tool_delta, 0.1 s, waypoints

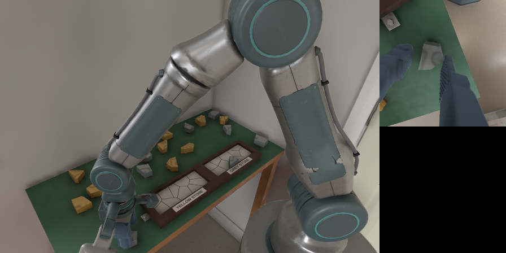R -132 601 374, 0 100 0, 0 0 -100, 47. Base. Camera 643, 3 55 83, 100 -5 0

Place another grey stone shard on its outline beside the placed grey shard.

R501502516501500500500 B500500500
